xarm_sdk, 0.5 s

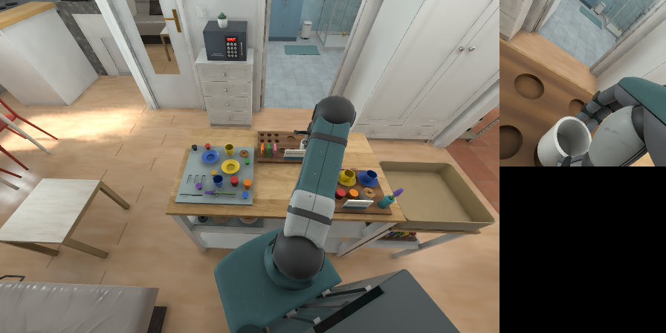R 559 -450 893, 2 0 -100, 71 -70 1, 45, tips 16 16 124, 22 78 126, 4 75 125. Base. Head -24 53. Camera 9 142 1644, 55 -24 -80, -40 -91 0
arm.set_servo_cartesian([558.7, -450.2, 892.6, 179.5, -0.8, 45.5])
arm.set_gripper_position(401)
arm.move_thumb(16.0, 16.3, 124.4)
arm.move_index(21.6, 77.6, 125.6)
arm.move_middle(4.4, 75.4, 124.6)
base.move(0.0, 0.0, 0.0)
head.move(-23.8, 52.7)

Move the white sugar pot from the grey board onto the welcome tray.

arm.set_servo_cartesian([557.3, -453.2, 873.8, 178.7, -0.5, 45.4])
arm.set_gripper_position(267)
arm.move_thumb(16.0, 24.3, 123.4)
arm.move_index(21.2, 71.7, 125.0)
arm.move_middle(4.4, 74.5, 125.6)
